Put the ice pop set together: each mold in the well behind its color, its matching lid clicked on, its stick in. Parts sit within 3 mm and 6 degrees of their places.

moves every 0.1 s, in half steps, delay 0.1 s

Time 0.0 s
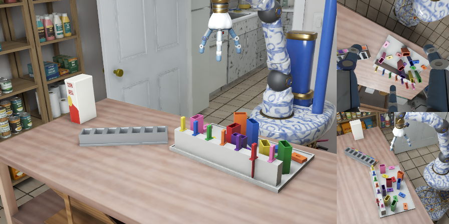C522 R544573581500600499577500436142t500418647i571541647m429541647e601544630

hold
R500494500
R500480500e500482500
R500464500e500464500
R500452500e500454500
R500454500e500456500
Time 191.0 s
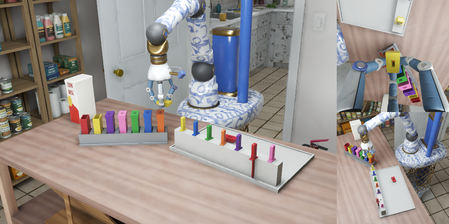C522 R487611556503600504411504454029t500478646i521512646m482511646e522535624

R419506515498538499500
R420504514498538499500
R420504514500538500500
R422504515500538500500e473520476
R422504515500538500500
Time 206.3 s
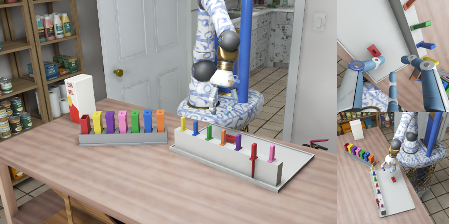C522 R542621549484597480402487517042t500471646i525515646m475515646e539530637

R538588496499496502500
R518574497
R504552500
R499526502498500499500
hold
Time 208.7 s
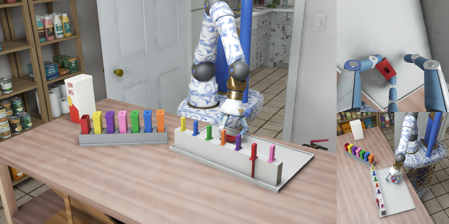C522 R549647548484596478402487515057t500464647i531518646m467519646e545535623

Rt500508498i491494497m510493497
Rt500509497i489494496m512492496
Rt500511497i490494497m512491496
Rt500510498i495497499m509490498
Rt500508499i500500501m505490499
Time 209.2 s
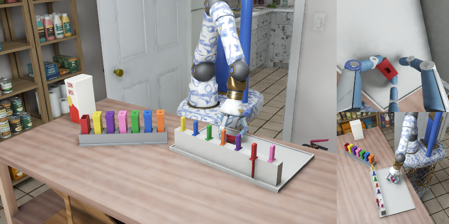C522 R549647548484596478402487515046t500466646i520512643m472521645e545535623

Rt500505499i504502502m502491499
Rt500504499i506503502m501492499
R499486502t500502499i507504502m501494499
R499464502m501495499
R494436501501502498500i504503501m501497499
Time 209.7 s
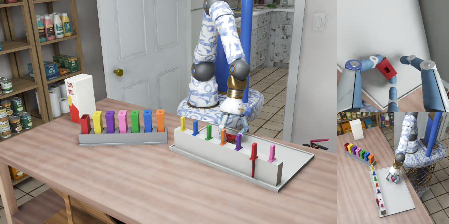C522 R549645548484596478402487515051t500465647i525514645m468519647e545535624

R487410501501504498500t500503500
R470398502501506498500t500505499i499499500m505495499
R450402504501510498500t500507499i495497499m509493498
R429418507501514498500
R411436510501518498500t500506498i497499499m507494498
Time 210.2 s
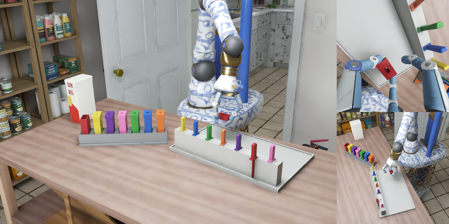C522 R542622549484596479403488520051t500465647i525515645m469519646e540530635

R398458512503520499500t500504499i501501500m504494499
R391478512503522499500t500503499i503502501m502494499
R387490511501524498500i504502501m501495499
R387496514501524498500t500502500i504502501m501496500
R387498514502522501500m501497500
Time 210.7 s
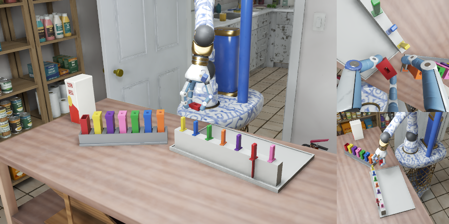C522 R517614552483597483407490536052t500465647i526515646m468519647e535529640

R387500514502522501500
R385500513500524500500m503497499
R385498513500524500500
R385498513502522501500t500502499i501500500m502497499
R387498514502522501500
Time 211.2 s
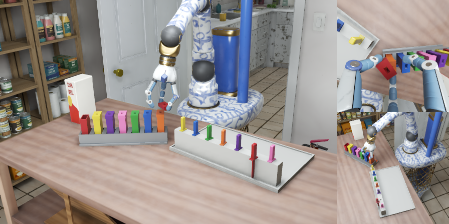C522 R484614556481597488418491556054t500465647i528516646m468519647e530530635

R387498514499524502500i501501500
R388498512499524502500t500504499i499499500m504496499e473518457
R388500512501522503500t500506499i495497499m508494498
R388500512501522503500t500507498i493496498m509493497
R385498513499524502500i495497499
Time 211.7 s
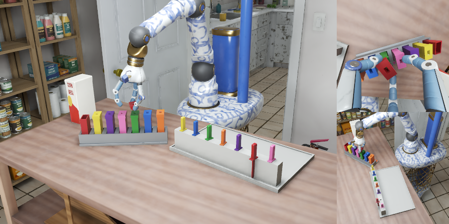C522 R455613559478597493431490572052t500465647i527515646m469519647e522535624

R385498513499522502500t500505499i499500500m505494499
R385500513501522503500t500504499i503502501m503494499
R387502514501522503500t500503500i504502501m501495500
R390508513500522504500t500502500i504502501
R395514512500522504500m501496500
